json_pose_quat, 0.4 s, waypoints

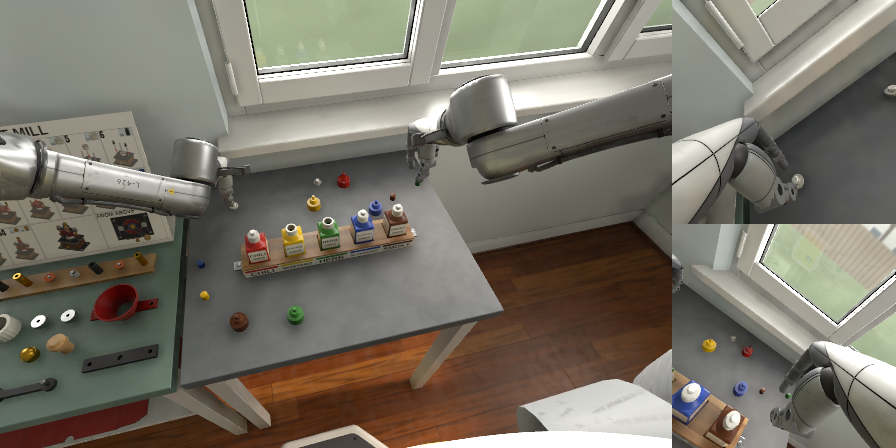R 599 -299 191, 0 0 -100, 100 0 0, 12, tips 15 30 134, 17 71 135, 7 47 80, -11 44 71. L 754 111 52, 0 0 -100, -100 0 0, 11, tips 15 -31 134, 17 -70 136, 7 -47 80, -11 -44 71. Base. Head -13 51. Camera 130 -19 658, 61 -14 -78, -23 -97 0
{"right": {"position": [0.599, -0.299, 0.191], "rotation": [0.000, -0.708, -0.706, 0.002], "gripper": 0.012, "thumb": [0.015, 0.030, 0.134], "index": [0.017, 0.071, 0.135], "middle": [0.007, 0.047, 0.080], "ring": [-0.011, 0.044, 0.071]}, "left": {"position": [0.754, 0.111, 0.052], "rotation": [0.000, 0.707, -0.707, 0.000], "gripper": 0.011, "thumb": [0.015, -0.031, 0.134], "index": [0.017, -0.070, 0.136], "middle": [0.007, -0.047, 0.080], "ring": [-0.011, -0.044, 0.071]}, "base": [0.000, 0.000, 0.000], "head": [-0.229, 0.890]}

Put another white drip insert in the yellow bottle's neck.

{"right": {"thumb": [0.016, 0.030, 0.134], "middle": [0.007, 0.048, 0.079]}, "left": {"position": [0.759, 0.111, 0.029], "rotation": [0.001, 0.707, -0.707, 0.000], "thumb": [0.015, -0.032, 0.134], "index": [0.016, -0.069, 0.136]}}
